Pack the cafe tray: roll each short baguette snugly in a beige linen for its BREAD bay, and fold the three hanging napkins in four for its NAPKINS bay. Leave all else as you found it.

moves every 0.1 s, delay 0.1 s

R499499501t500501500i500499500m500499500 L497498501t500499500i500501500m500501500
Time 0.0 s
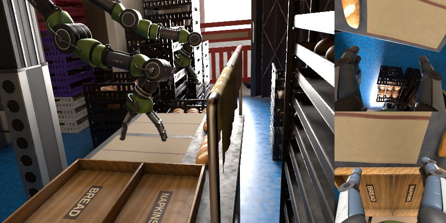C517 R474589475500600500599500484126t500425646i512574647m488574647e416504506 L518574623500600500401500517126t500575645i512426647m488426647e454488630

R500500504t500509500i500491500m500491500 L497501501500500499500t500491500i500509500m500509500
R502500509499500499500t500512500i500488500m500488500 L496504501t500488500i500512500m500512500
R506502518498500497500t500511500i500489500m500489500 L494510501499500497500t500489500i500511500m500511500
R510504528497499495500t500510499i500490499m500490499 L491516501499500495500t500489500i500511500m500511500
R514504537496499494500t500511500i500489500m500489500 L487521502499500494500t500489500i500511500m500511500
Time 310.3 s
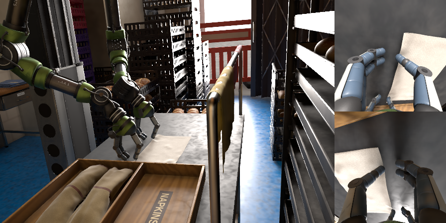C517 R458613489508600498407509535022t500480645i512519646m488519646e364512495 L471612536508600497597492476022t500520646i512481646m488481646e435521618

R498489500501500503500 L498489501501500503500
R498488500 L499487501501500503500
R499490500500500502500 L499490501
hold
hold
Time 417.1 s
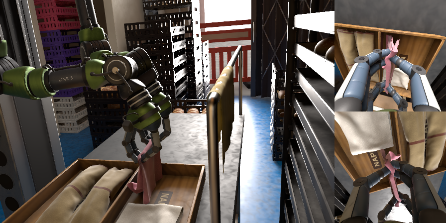C517 R478583420483598504408482536000t500493642i512508645m488508645e385523434 L485583445483598505595518476000t500506643i512492645m488492645e431520521

R517516495500500501500 L518517497500500501500
R518516495 L517517497
R518517495500500501500 L518517497500500501500
R518517495 L518517497500500501500
R518516495 L518517497
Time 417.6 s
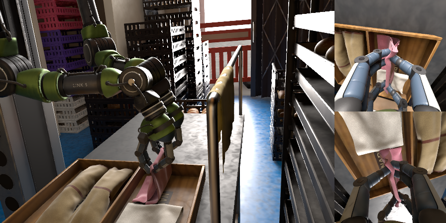C517 R486590418481598505409480536000t500493642i512508645m488508645e394523433 L492590443481598505595520476000t500506643i512492645m488492645e437518515

R517516496500500501500 L517517497500500501500
R517516496 L517517497
R517516496 L516516497
R515515496 L515515497
R514513496 L514514498
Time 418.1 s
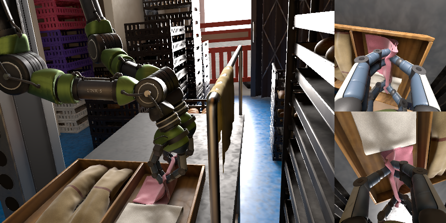C517 R493597416479598505409479536000t500493642i512508645m488508645e404522431 L500597441480598505595521476000t500506643i512492645m488492645e443515509

R512511497 L512512498
R511510497 L510511499
R509508498 L508509499
R507507498 L507508500
R505505499 L505506501
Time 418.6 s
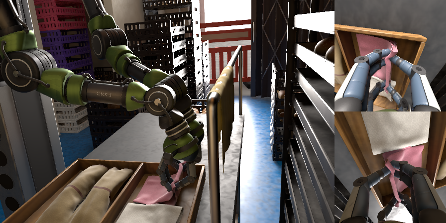C517 R498602415479598505409479536000t500493642i512508645m488508645e411520430 L505602440480598505595521476000t500506643i512492645m488492645e449511504

R504503499 L503504501
L502502501
hold
hold
hold
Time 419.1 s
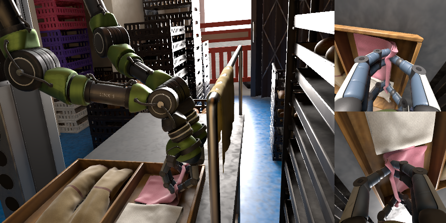C517 R500603414479598505409479536000t500493642i512508645m488508645e413520430 L507603439480598505595521476000t500506643i512492645m488492645e451509502

R501499500499500498500 L500500502499500498500
R502499500499500496500t500501500i500499499m500500499 L501500501499500496500t500498499i500502499m500502499
R503498500499500494500t500492502i500506501m500507501 L502499501499500495500t500508501i500493501m500493501
R503498500498500494500t500486504i500512502m500512502 L502498501498500494500t500515502i500487501m500488501
R503497499498500494500t500485503i500512502m500512502 L502497500498500494500t500516502i500487501m500487501
R503497500498500494500t500491502i500508501m500508501 L502497500498500494500t500510502
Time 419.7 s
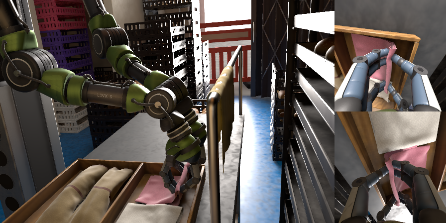C517 R501603414485599504408484536009t500487644i512513645m488513645e411520430 L508603439485599504596516476008t500513644i512487646m488487646e449510503

R503495500499500494500 L503496500498500494500t500504500m500496500
R503494500499500494500m500501500 L503495500498500494500i500499500m500499500
R502493500498500494500 L502493500498500494500
R500491500498500495500 L500491500499500495500
R499488501498500495500 L499488500499500496500
